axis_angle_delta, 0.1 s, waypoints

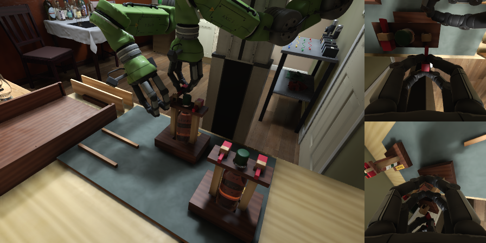R 476 -72 986, -2 57 -82, -34 -78 -53, 0, tips 18 -6 146, 18 6 147, -18 7 146, -18 -6 146. L 365 -54 1015, -6 0 -100, 0 -100 0, 1, tips 18 10 146, 18 -7 146, -18 -4 145, -18 5 145. Base. Camera 853 196 1281, -72 -37 -59, -49 87 6

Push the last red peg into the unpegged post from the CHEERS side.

right position: -0.1 0.2 0.0; gripper: 0.0; thumb: 0.0 0.2 -0.1; index: 0.0 -0.5 -0.2; middle: 0.0 -0.3 -0.2; ring: 0.0 0.4 -0.2
left position: 1.2 0.0 -0.4; rotation: 0.56 0.35 0.75 2.2; gripper: 0.0; thumb: 0.0 -2.4 -1.5; index: 0.0 3.4 -2.3; middle: 0.0 3.2 -2.2; ring: 0.0 -3.1 -2.1
base: 0.0 0.0 0.0
